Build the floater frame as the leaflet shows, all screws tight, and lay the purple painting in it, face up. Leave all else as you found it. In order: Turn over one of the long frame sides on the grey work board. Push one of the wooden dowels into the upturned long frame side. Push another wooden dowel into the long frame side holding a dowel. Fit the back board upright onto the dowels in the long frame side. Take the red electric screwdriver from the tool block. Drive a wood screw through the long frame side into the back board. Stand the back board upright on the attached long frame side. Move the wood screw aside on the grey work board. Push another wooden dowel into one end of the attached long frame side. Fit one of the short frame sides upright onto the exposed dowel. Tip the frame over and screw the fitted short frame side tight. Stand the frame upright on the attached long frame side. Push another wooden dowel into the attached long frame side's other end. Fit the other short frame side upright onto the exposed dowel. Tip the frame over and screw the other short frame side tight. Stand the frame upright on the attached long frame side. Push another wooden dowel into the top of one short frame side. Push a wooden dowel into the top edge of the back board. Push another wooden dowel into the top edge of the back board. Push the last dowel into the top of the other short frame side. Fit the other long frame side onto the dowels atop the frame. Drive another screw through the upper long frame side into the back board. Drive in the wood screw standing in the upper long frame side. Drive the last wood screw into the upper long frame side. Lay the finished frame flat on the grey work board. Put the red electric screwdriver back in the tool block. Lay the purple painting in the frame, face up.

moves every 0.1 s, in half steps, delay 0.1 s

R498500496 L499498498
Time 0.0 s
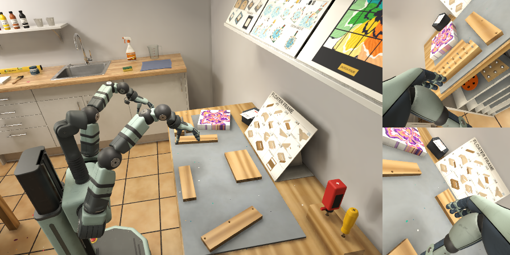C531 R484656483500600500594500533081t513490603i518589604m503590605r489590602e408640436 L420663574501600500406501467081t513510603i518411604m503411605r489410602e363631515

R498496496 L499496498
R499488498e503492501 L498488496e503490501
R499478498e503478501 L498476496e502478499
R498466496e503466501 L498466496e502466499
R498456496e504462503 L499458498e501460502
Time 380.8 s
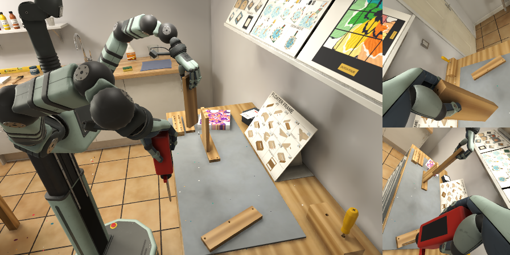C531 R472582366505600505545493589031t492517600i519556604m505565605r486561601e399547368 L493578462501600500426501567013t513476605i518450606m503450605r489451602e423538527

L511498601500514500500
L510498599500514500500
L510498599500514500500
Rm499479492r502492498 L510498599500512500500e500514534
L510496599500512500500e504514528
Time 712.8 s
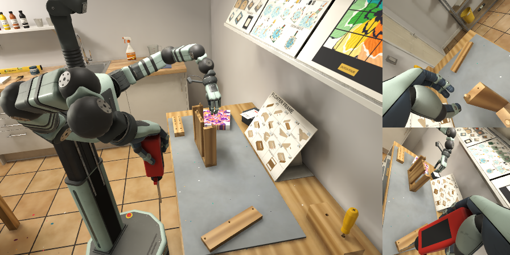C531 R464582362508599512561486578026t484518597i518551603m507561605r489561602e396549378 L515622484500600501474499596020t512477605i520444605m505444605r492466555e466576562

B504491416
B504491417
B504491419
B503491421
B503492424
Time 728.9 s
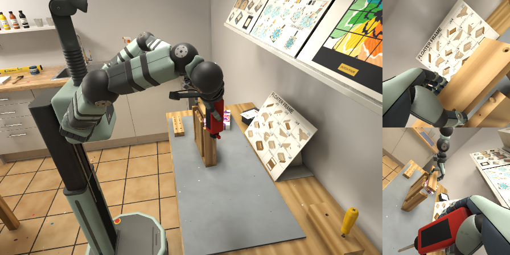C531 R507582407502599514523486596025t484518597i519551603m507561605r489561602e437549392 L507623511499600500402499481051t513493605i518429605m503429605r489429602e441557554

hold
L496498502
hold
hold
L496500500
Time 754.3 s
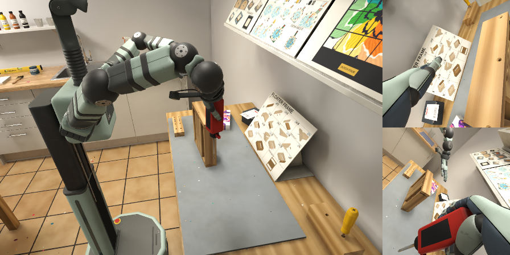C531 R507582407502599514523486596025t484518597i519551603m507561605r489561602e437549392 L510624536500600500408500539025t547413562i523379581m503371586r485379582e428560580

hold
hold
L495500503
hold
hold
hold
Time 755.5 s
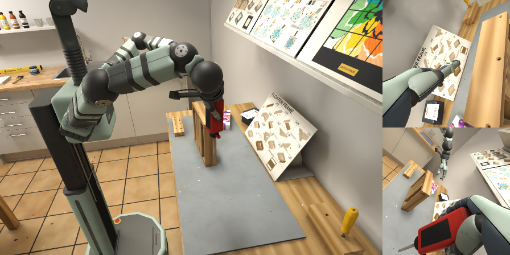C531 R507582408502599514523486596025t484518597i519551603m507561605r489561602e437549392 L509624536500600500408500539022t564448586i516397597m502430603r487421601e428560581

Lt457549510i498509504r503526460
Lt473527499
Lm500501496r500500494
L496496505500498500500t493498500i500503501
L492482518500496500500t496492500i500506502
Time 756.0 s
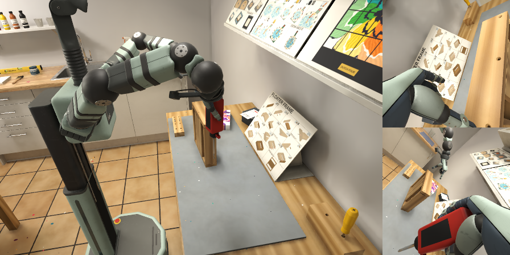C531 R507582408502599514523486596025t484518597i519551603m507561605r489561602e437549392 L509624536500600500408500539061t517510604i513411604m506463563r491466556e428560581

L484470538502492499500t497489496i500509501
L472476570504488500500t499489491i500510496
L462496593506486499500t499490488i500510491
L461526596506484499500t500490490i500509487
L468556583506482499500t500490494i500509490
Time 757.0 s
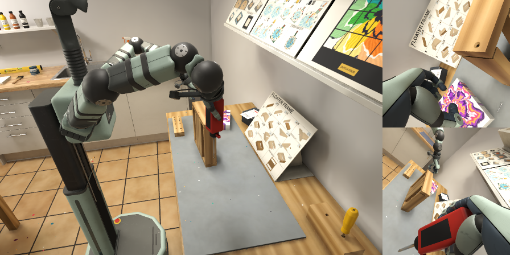C531 R507582408502599514523486596025t484518597i519551603m507561605r489561602e437549392 L501645561500600509401499515015t514480591i514441592m505464562r491466556e419568593

L495610498506486499500t499507500i500501500m500499500r501500500
L496610500505486497500t499505500i500503500e546556484
L497612499505486497500t501500500m500500501e547566482
L498612501506486499500t501496500
L497608499506486499500t501495500i500501500r499500500
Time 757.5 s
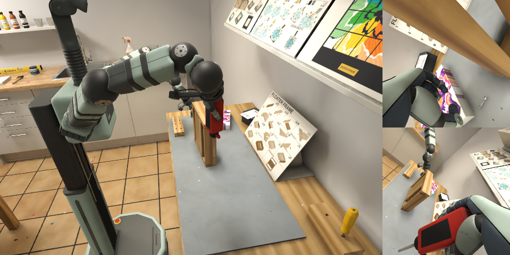C531 R507582408502599514523486596025t484518597i519551603m507561605r489561602e437549392 L501675561499599514400499502014t514481591i515446592m505463562r492466555e430581589

L497588499504488498500t500495500i500501500
L497564499502492499500t501491497i502509496m500500498r500500499
L497532499t500500499i500500499m499500500r500501500
Lt500500499i500501500m499500500r500501500
Lt500502501i499495502m500500501r500500501
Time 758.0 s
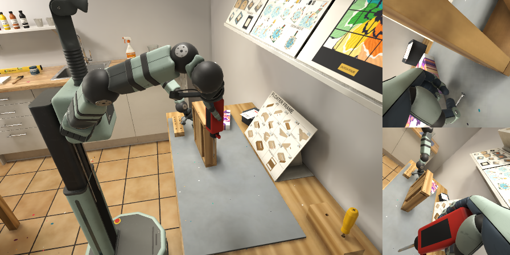C531 R507582408502599514523486596025t484518597i519551603m507561605r489561602e437549392 L501692561498599517400499495005t515474589i516450590m505464562r492466555e438593583

hold
Lt500500501
hold
hold
L499496503
hold
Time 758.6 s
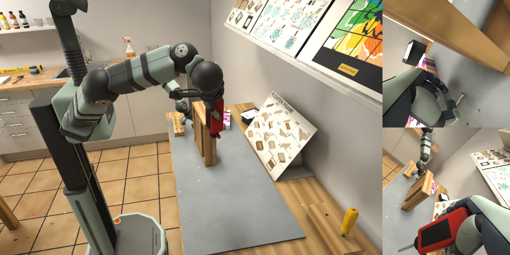C531 R507582408502599514523486596025t484518597i519551603m507561605r489561602e437549392 L501692561499599517400499495008t515475591i515446591m505463562r492466556e438593583

L498498501
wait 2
L496504500502498499500
L495512498
Rt524546480m498485494 L495518498502498499500
L493520499499496498500
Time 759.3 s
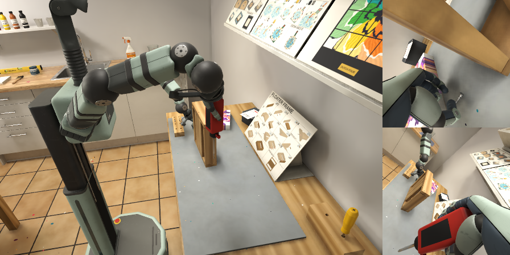C531 R507582408502599514523486596025t484518597i519551603m507561605r489561602e437549392 L501694561499598518400500494008t515475591i515446592m505463562r492466556e439593582

L495514498
hold
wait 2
L496500502
L496504502
L496508502
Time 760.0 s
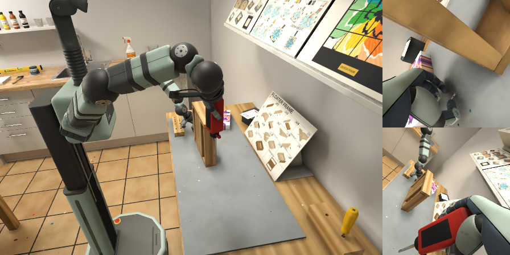C531 R507582408502599514523486596025t483519596i519550603m507561605r489561602e437549392 L500696560499599517400500492008t515475591i515446592m505463562r492466556e439596582

L498508501
L498506501
L498506501
L498506501
L498498501
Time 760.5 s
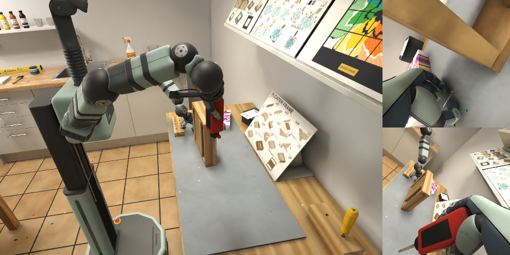C531 R507582408502599514523486596025t483519596i519550603m507561605r489561602e437549392 L500698561499599517400501492007t515475591i515447591m505463562r492466556e440597581

L496498500
hold
Rt526546481r502490497
hold
hold
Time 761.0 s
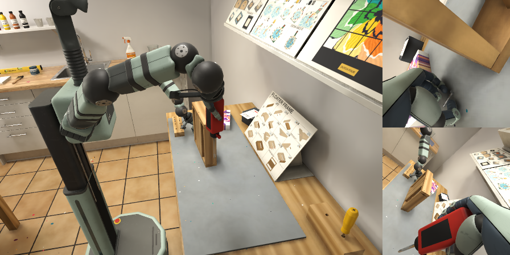C531 R507582408502599514523486596025t483519596i519550603m507561605r489561602e437549392 L500698560499599517400500492008t515475591i515446591m505463562r492466556e440597581

Lt500499500
Lt500496500i500504500
Lt500495500i500505500
hold
Lt500498500i501505500
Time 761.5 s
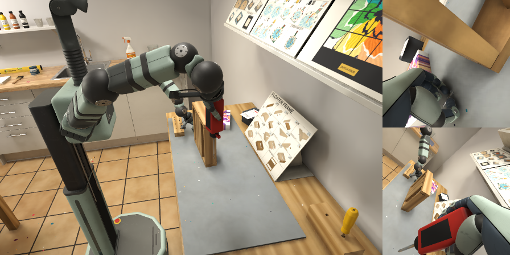C531 R507582408502599514523486596025t484518597i519550603m507561605r489561602e437549392 L500698560499599517400500492002t515471591i515450591m505464562r492466556e440597581

Lt500498500i501505501
Lt500498500
Lt500497500i500505500
Lt500496500
Lt500498500i500501500
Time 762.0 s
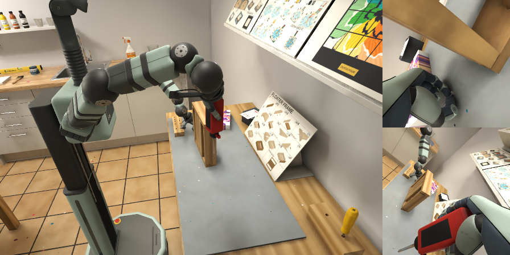C531 R507582408502599514523486596025t484518597i519550603m507561605r489561602e437549392 L500698560499599517400500492000t515468591i516456592m505464562r492466556e440597581

Lt500499498i500502498m500500499r500500499
Lt501497497i501504497m500500497r500500497
hold
Li501504498m500500497
L498496501t500496498m500500497r500500498
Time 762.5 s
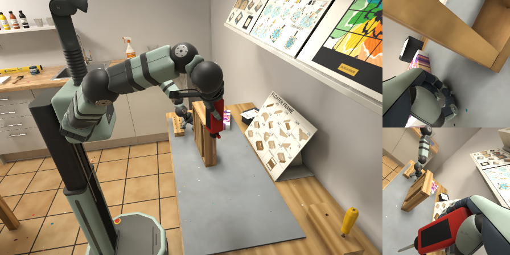C531 R507582408502599514523486596025t484518597i519550603m507561605r489561602e437549392 L500698560499599517400500492000t515468590i516456591m505463560r492466553e440597581

L498492501r500500498
L498486501t500497499i500503499m500500497r500500498
L498480501i500502499r500500498
L498470501t500498499m500500499r500499499
L496462502
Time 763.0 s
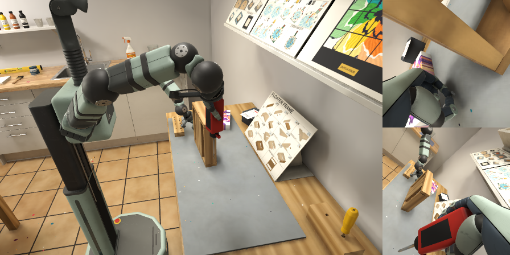C531 R507582408502599514523486596025t484518597i519550603m507561605r489561602e437549392 L500695560499599517400500492000t514468590i516456592m505463556r492466551e439595582

L498458501m500500501
L496462502
L496476502
L498490501
L497498499501500502500
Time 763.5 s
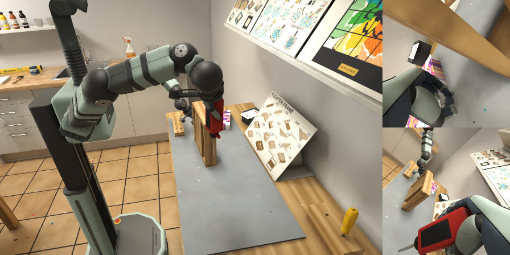C531 R507582408502599514523486596025t484518597i519550603m507561605r489561602e437549392 L500687561499599517400501492000t514468590i516456592m505463557r492465550e437589583

hold
hold
L496480502491498496500
L497460504480496493500
L497444506471494493500
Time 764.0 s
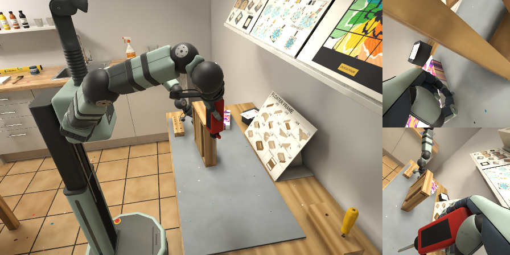C531 R507582407502599514523486596025t484518597i519550603m507561605r489561602e437549392 L500684560500599513400501491000t514468590i516456592m505463557r492465550e437588584

L495436507467492493500
L497432506463492490500e441490546
L496432505463492490500e438500545
L496432505463492490500
L497432504464492492500
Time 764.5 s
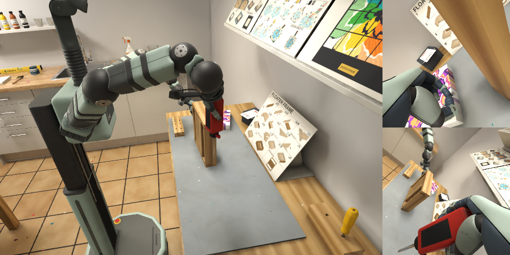C531 R507582408502599514523486596025t484518597i519550603m507561605r489561602e437550392 L500668561507598483401505484000t514468590i516456592m505463557r492465550e422585596

L498432505463492490500
L496434505463494490500
Rt527546480m498486495 L496434505463494490500
L496432505464492492500
L495436503464492492500
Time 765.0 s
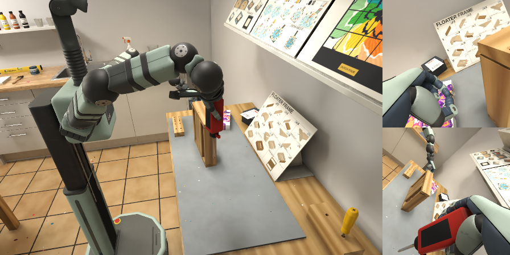C531 R507582408502599514523486596025t484518597i519551603m508561605r489561602e437549392 L500650561517586452403505476000t514468590i516456592m505463557r492465550e407585604

L496438497463492490500
L495442491463492490500
L494446485464492492500
L493450474464492492500
L492456468463492490500
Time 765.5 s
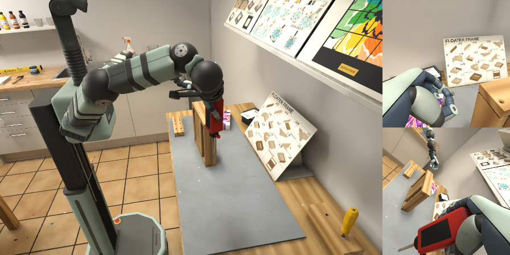C531 R507582408502599514523486596025t484518597i519551603m508561605r490561602e437549392 L500634558527565429406503467000t514468590i516456592m505463557r492465550e398588607

L492462459465492489500
L490466451463492490500
L490470444463492490500
L489474442463492490500
L491482446467494490500
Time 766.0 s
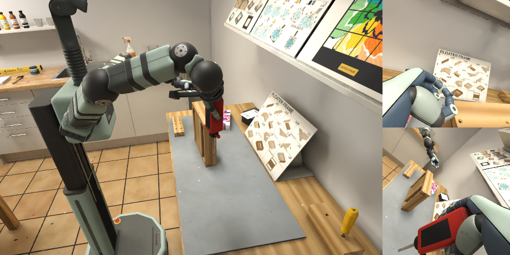C531 R507582408502599514523486596025t484518597i519551603m508561605r490561602e437549392 L498624546537536414408498460000t514468590i516456592m505463557r492465550e395591608

L491490455471494493500
L494504472482496496500
L494516489
L496518500
L496514502
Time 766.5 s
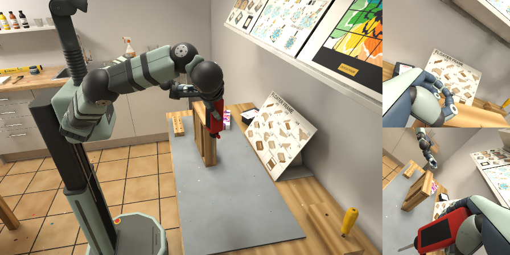C531 R507582408502599514523486596025t484518597i519551603m508561605r490561602e437549392 L497625537541520411410495457000t514468590i516456592m505463557r492465550e399593607

L497508499
hold
hold
hold
L496500502497502499500
L497502504
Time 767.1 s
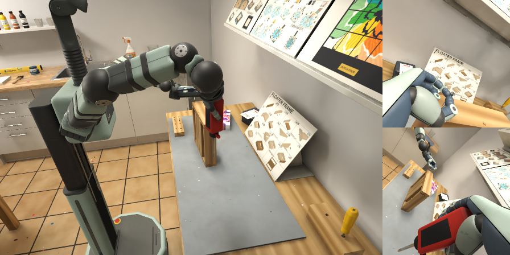C531 R507582408502599514523486596025t484518597i519551603m508561605r490561602e437549392 L497626537541520411410495457000t514468590i516456592m505463557r492465550e400594607

L496506505495502498500
L496506505495502498500
L496506502495502498500
L496506502
L496506502
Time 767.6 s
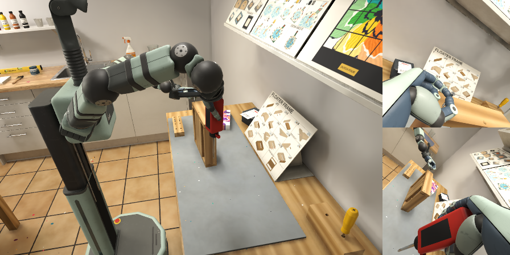C531 R507582408502599514523486596025t484518597i519551603m508561605r490561602e437549392 L497628538539515409409494459000t514468590i516456592m505463557r492465550e400595607

L498504501
hold
hold
L496498500
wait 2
L496500500
L496502500
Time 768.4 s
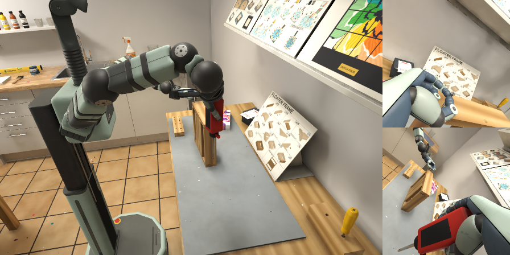C531 R507582408502599514523486596025t484518597i519551603m508561605r490561602e437549392 L497629538539515409409494459000t514468590i516456592m505463557r492465550e401595607

L496504500
L497506499
L497506499
L497506499
L497504499
